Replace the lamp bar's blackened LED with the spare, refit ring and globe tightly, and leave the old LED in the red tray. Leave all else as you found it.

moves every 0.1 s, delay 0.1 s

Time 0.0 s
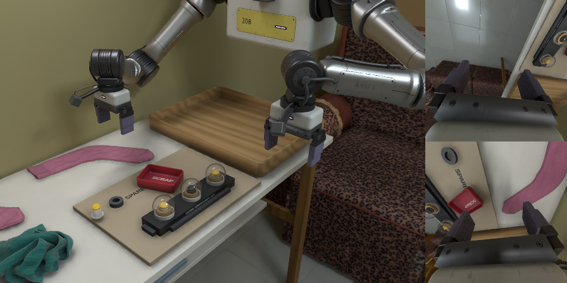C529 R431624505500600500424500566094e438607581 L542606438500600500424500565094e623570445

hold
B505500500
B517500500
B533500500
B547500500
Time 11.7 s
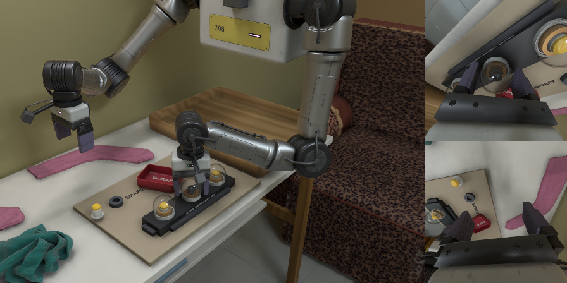C529 R410624480500600500424500565094e417607556 L486653469500600500400500492063e562632480

L500500500500556500500
L499500500501557500500
L500500500501557500500
L500500499501556500500
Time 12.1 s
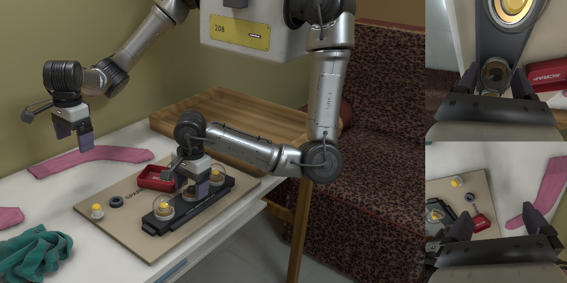C529 R410624480500600500424500565094e417607556 L486653468500600500433500574063e565626463

L500499500500556500500
L500499500500556500500
L500500500501556500500
L500500500501556500500
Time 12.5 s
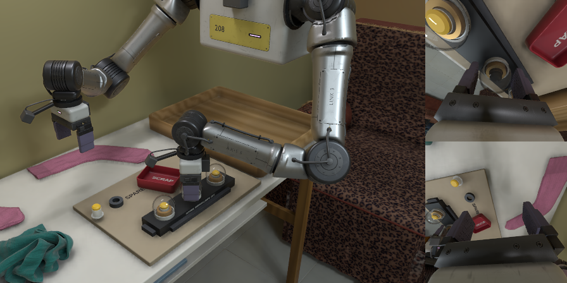C529 R410624480500600500424500565094e417607556 L486653468500600499507501600063e564618450

L500500500500556500500
L499500500500557500500
L499500500500557500500
L500499500501556500500
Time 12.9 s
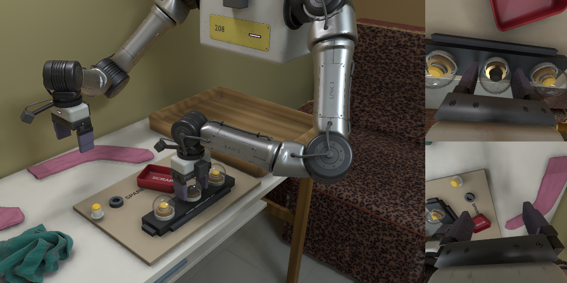C529 R410624480500600500424500565094e417607556 L486653468500600499577500563063e562610440

L500499500501556500500
L500500500500557500500
L500500500500556500500
L500500500500556500500
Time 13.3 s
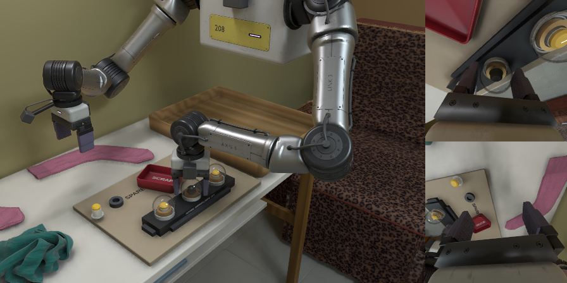C529 R411624480500600500424500565094e417607556 L486653468500600500599500488063e559601432

L500499500500556500500
L500500500500557500500
L500500500501557500488
L500500500501557500500
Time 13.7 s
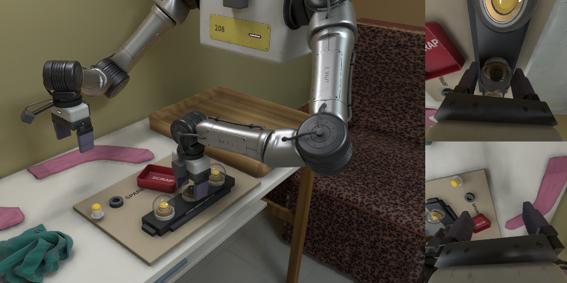C529 R410624480500600500424500565094e417607556 L486653468500600499560500420063e555593427

L500499500500552500500
L500499500500534500500
hold
hold
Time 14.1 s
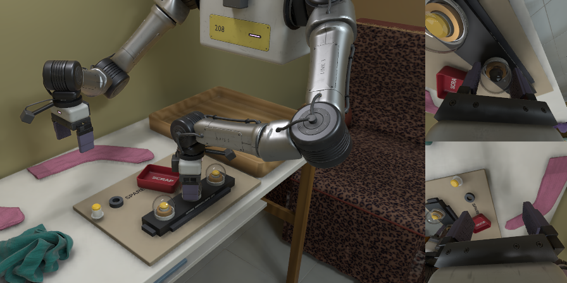C529 R410624480500600500424500565094e417607556 L486653468500600500495500400056e551586423

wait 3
L500499500500500500500
hold
hold
L500498500500478500500
L500498500500455500500
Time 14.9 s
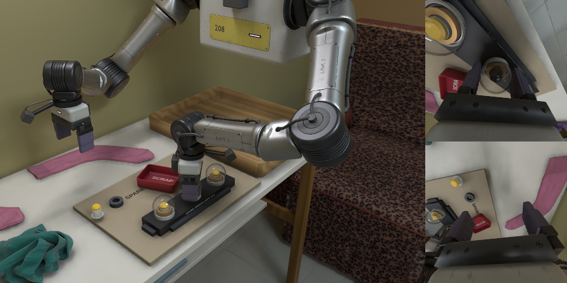C529 R410624480500600500424500565094e417607556 L486653468500600500495500400056e551586423

L500498500500444500500
L500498500500444500500
L500498500500443500500
L500498500500443500500
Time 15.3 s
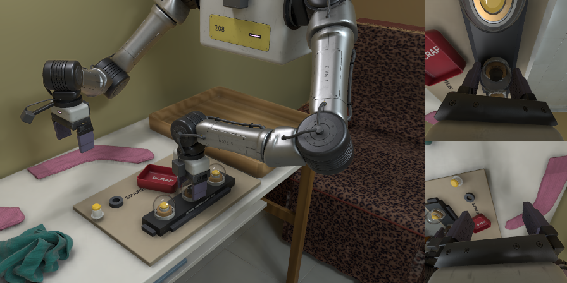C529 R411624480500600500424500565094e417607556 L486653468500600500567500426056e555593427

L499498500500444500500
L499498500500444500500
L500498500500444500500
L500499500500443500500
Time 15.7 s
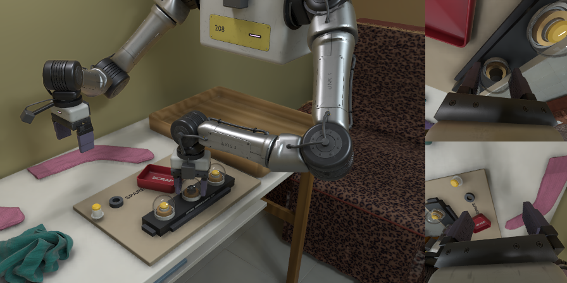C529 R411624480500600500424500565094e417607556 L486653468500600500600500498056e559601432

L500499500500444500500
L500499500500443500500
L500499500500443500500
L500499500500443500500
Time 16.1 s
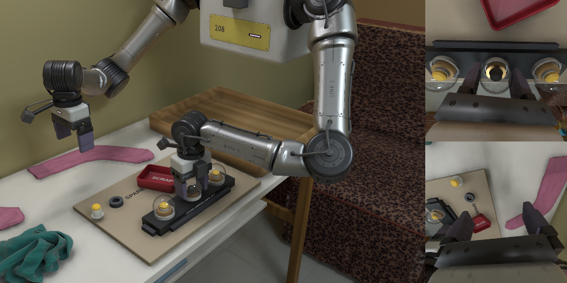C529 R410624480500600500424500565094e417607556 L486653468500600500570500571056e562609439

L500499500500444500500
L500499500500444500500
L500499500500444500500
L500499500500443500500
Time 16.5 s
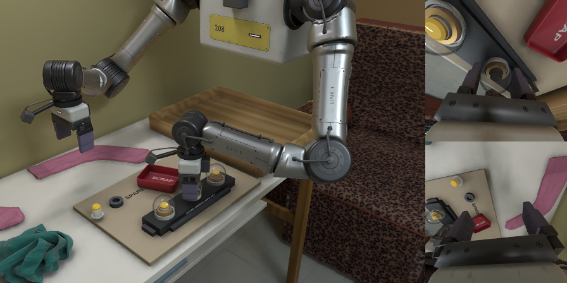C529 R410624480500600500424500565094e417607556 L486652468500600500507500600056e564617449

L500499500500443500500
L500499500500444500500
L500499500500444500500
L500499500500443500500
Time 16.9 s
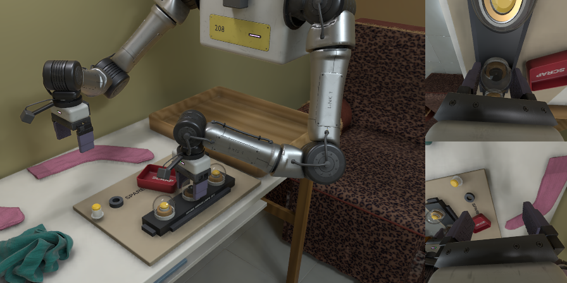C529 R410624480500600500424500565094e417607556 L486652468500600500426500567056e565625461

L500499500500443500500
L500499500500444500500
L500499500500444500500
L500499500500448500510e492507534
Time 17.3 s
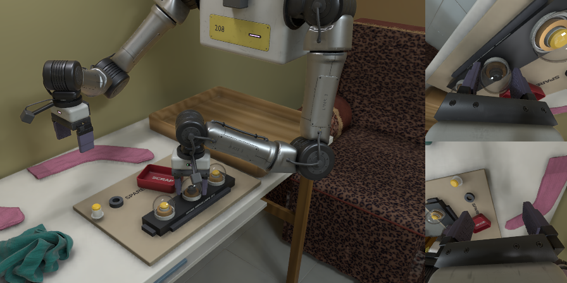C529 R410624480500600500424500565094e417607556 L486652468500600500400500492056e563632478

L500499500500466500508
hold
L500499500500498500500
hold
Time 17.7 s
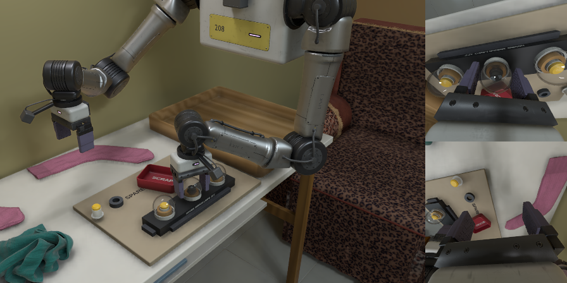C529 R410624480500600500424500565094e417607556 L486652468500600500412500453065e561634488

hold
L500500501500504500500
L500500500500523500500e505497479
L500500499500543500500
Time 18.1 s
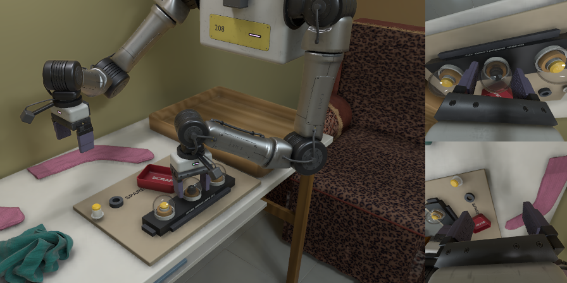C529 R410624480500600500424500565094e417607556 L486652469500600500410500457064e561634487

L500500498500555500500
L500500500501557500500
L500500501501556500500
L500500500500556500500
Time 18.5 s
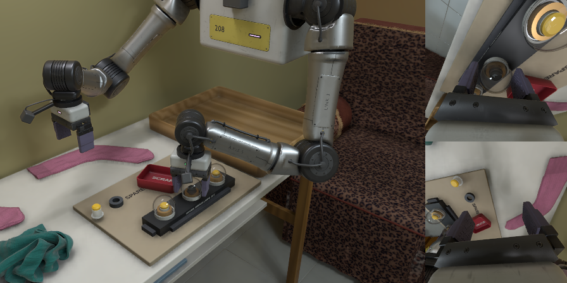C529 R410624480500600500424500565094e417607556 L486652469500600500405500532064e564630472

L500500499500557500500
L500500499500556500500e500479463
L500500500501556500500
L500499500501556500500
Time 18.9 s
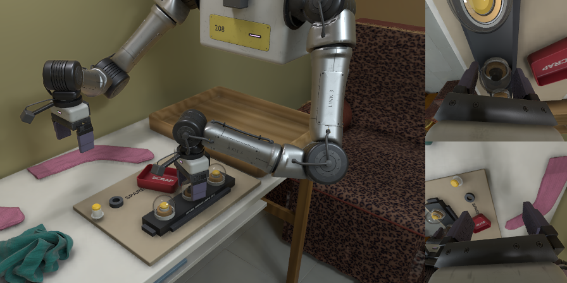C529 R410624480500600500424500565094e417607556 L486652468500600499458501591064e565623457

L500500500500556500500
L500499500500556500500
L500500500500556500500
L500499500500556500500
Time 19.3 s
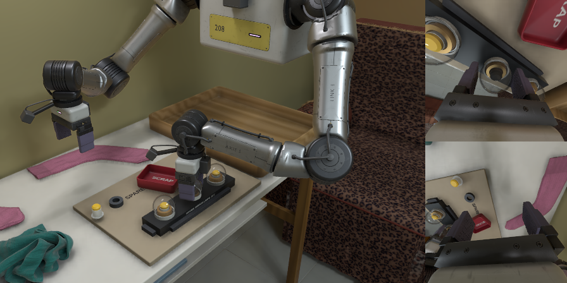C529 R410624480500600500424500565094e417607556 L486652468500600500537500593064e564614445

L500500500500556500500
L499500500501557500500
L499500500501556500500
L500499500500556500500
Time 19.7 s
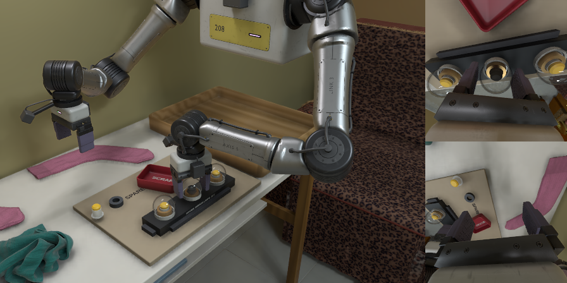C529 R410624480500600500424500565094e417607556 L486652468500600500593500538064e561606436

L500499500500557500500
L500500500500557500500
L500500500500556500500
L500500500500556500500
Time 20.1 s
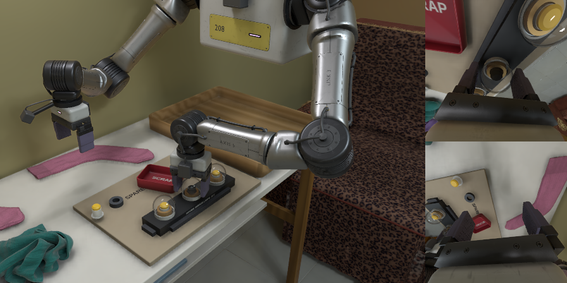C529 R410624480500600500424500565094e417607556 L486652468500600500591500459064e557597430

L500500500500556500500
L500500500500556500488
L500499500500557500500
L500499500500553500500
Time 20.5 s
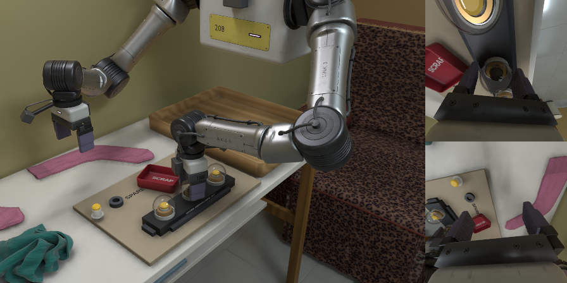C529 R410624480500600500424500565094e417607556 L486652468500600500533500406064e553589425

L500500500500534500500
L500500500500513500500
hold
hold
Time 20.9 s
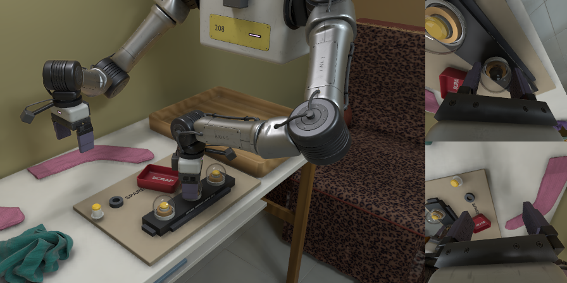C529 R410624480500600500424500565094e417607556 L486652468500600500493500400055e550584423

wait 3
L500501500
hold
hold
L500501500500478500500
L500501500500455500500
L500501500500444500500
L500501500501443500500
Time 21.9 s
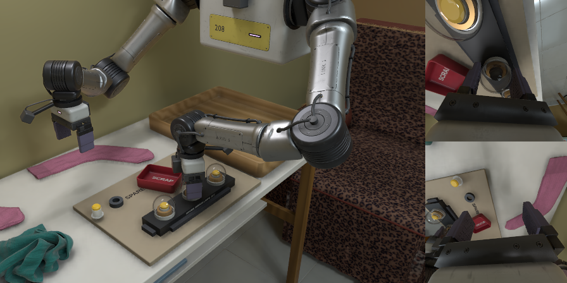C529 R411624480500600500424500565094e417607556 L486652468500600499533500406055e552587424

L500501500501443500500
L500501500500442500500
L500501500500443500500
L500501500500443500500
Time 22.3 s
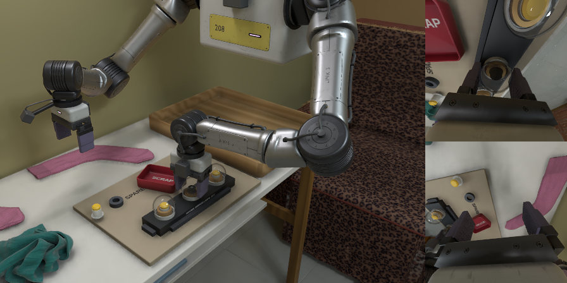C529 R410624480500600500424500565094e417607556 L486652468500600500591500459055e556595428

L500501500500443500500
L500501500500443500500
L500500500500443500500
L499500500500443500500
